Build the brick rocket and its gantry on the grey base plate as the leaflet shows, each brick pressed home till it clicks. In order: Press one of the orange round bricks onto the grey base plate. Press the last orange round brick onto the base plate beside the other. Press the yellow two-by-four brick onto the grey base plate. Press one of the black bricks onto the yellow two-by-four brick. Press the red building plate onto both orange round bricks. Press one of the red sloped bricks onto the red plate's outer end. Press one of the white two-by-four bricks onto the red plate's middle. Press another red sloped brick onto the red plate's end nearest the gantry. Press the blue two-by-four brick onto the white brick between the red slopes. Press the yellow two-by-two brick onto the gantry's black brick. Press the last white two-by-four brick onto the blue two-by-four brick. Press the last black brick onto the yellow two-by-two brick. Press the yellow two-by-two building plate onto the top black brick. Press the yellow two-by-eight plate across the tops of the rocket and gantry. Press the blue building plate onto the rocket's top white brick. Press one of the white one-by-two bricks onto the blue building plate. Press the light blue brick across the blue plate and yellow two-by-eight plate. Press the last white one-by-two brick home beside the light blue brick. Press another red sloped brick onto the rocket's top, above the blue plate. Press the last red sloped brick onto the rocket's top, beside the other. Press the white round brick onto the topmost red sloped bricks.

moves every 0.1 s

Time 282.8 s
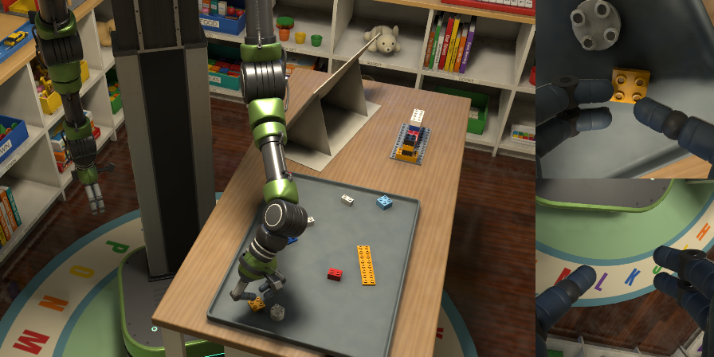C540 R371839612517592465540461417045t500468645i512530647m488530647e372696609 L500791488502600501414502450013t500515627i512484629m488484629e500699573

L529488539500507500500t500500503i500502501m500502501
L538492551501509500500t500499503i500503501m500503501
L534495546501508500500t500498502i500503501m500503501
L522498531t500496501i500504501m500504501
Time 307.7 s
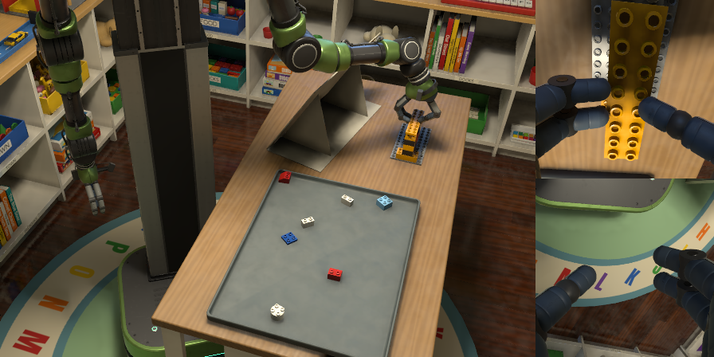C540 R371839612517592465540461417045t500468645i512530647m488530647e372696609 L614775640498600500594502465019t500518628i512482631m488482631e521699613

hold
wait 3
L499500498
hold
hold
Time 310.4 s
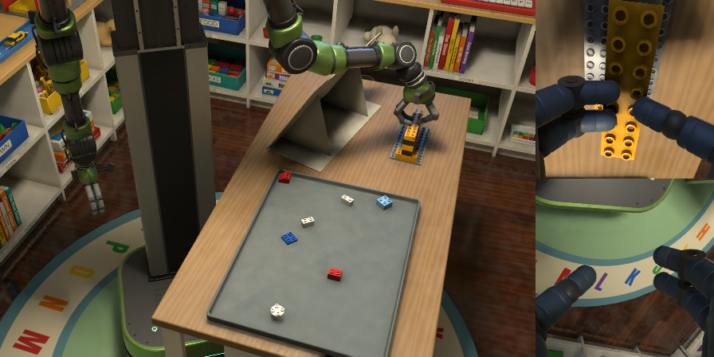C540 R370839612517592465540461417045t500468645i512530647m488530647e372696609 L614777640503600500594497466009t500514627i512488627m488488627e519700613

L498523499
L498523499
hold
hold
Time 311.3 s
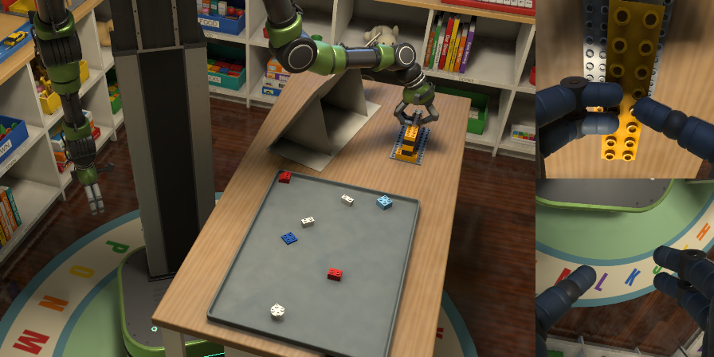C540 R370839612517592465540461417045t500468645i512530647m488530647e372696609 L614777640503600501594497466006t500514627i512491625m488491625e520700613

Lt500506501i500489505m500489505
Lt500514503i500484506m500484506
Lt500515504i500483506m500482506
Lt500509502i500483505m500482505
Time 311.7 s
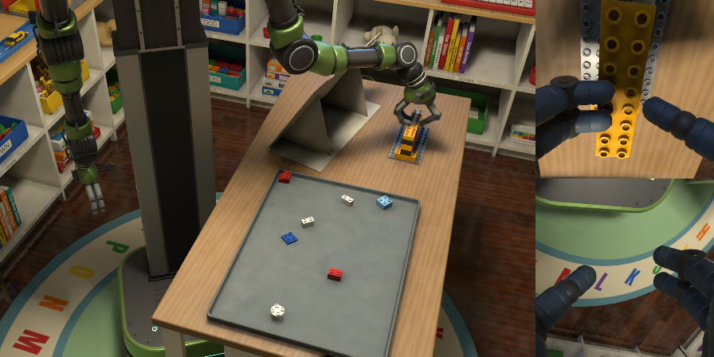C540 R371839612517592465540461417045t500468645i512530647m488530647e372696609 L614777640503600501594498466025t500524629i512482628m488482628e519700613

Li500485504m500485504
Li500491502m500492502
Lt500503500i500498500m500499500
L500498500i500502499m500502499
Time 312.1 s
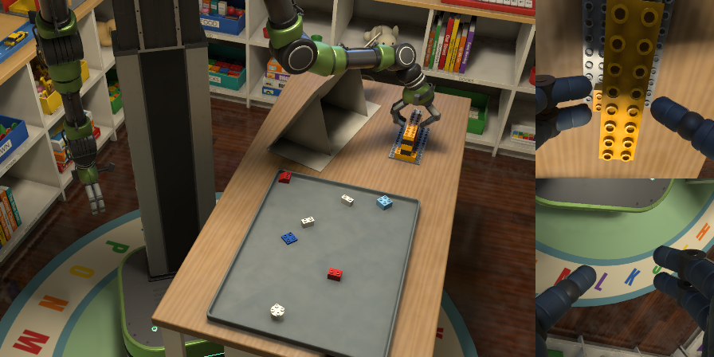C540 R371839612517592465540461417045t500468645i512530647m488530647e372696609 L613778640502600500594498466042t500528630i512469632m488469631e519700613

L499494499
L499489499
L499488499t500495500i500504500m500504500
L500491500t500488500i500512500m500512500
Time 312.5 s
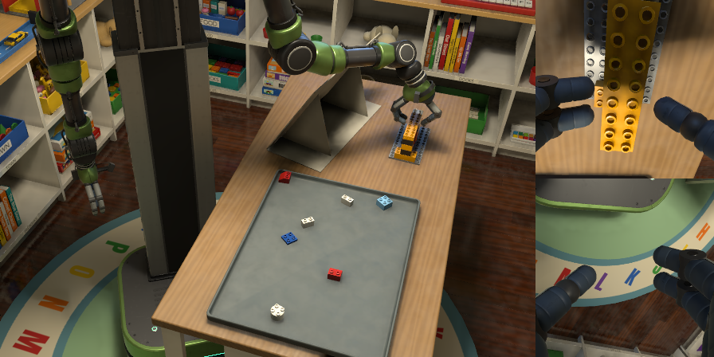C540 R371839612517592465540461417045t500468645i512530647m488530647e372696609 L613775640503600501594498466040t500529630i512472631m488471630e518700612

Lt500488500i500512500m500512500
L500499499500500501500t500488500i500512500m500512500
L501500499t500498499i500502499m500501499
L501500499500501502500t500492495i500506497m500506497
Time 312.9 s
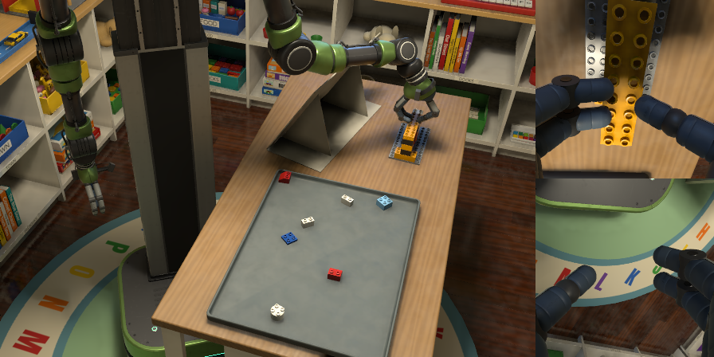C540 R371839612517592465540461417045t500468645i512530647m488530647e372696609 L614774640502600500594498466014t500515630i512484631m488484630e518700612

Lt500496500i500505500m500505500
Li500504501m500504501
L500501499500500501500i500503501m500503501
Lt500495497i500504498m500504498
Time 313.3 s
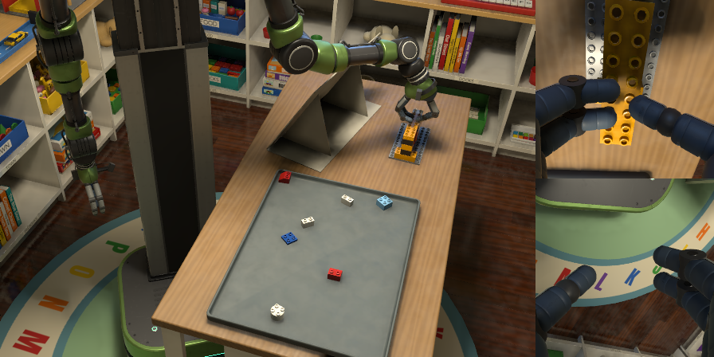C540 R371839612517592465540461417045t500468645i512530647m488530647e372696609 L614773639501600500594500465006t500512629i512488631m488488630e519700613

Lt500500501i500501500m500502500
L499504499t500501501
L499507500
L499509500
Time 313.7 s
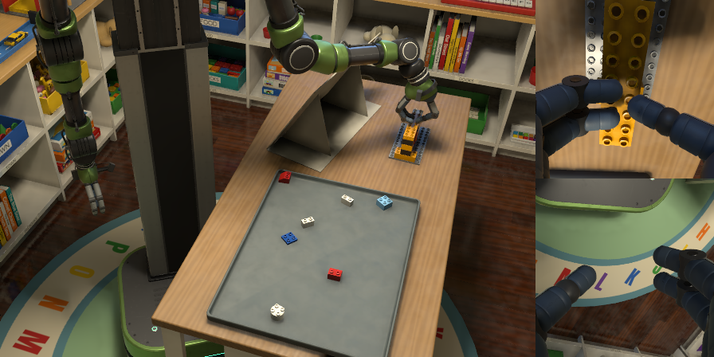C540 R371839612517592465540461417045t500468645i512530647m488530647e372696609 L614774639500600500594500465004t500511630i512490630m488490630e520700613

L499509500
L499511499
L499512499
L499515499
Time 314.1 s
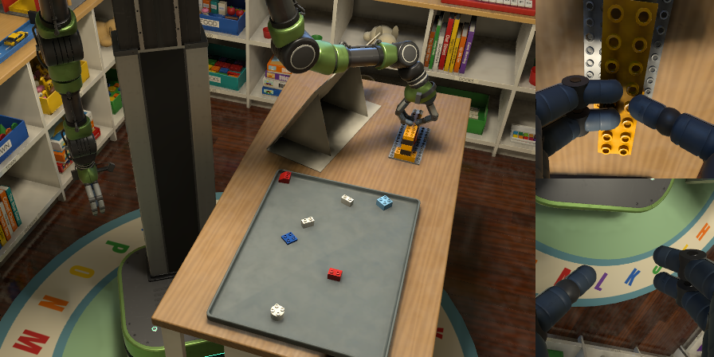C540 R371839612517592465540461417045t500468645i512530647m488530647e372696609 L614776640500600501594500466004t500512630i512490629m488490629e520699613

L499518499m500499502
L500518499i500499503
Lm500498504
Lt500499500i500498503m500498503
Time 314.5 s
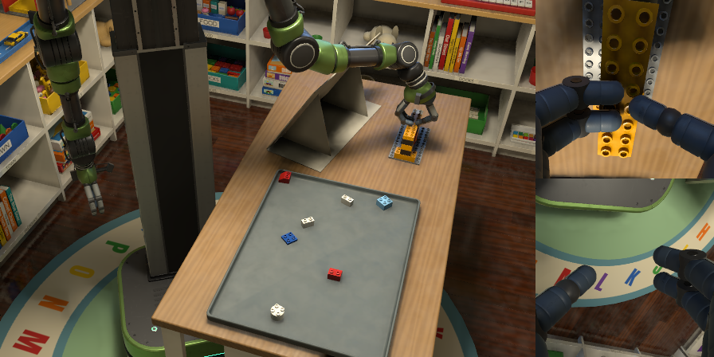C540 R370839612517592465540461417045t500468645i512530647m488530647e372696609 L614777640501600501594499466003t500512629i512491628m488491627e521699613

Lt500497498i500499502m500499502
Lt500495497i500501501m500501501
Lt500493496i500502501m500502501
L498512499t500492496i500503501m500503501
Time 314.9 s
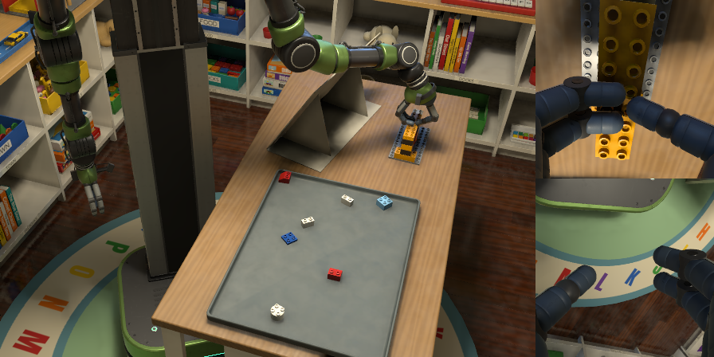C540 R370839612517592465540461417045t500468645i512530647m488530647e372696609 L614777640501600501594499466000t500509627i512493625m488493625e522699613

L497503499i500502502
L496495499m500500503
L496488499t500495498i500499503
L498483500t500498499i500497503m500498503
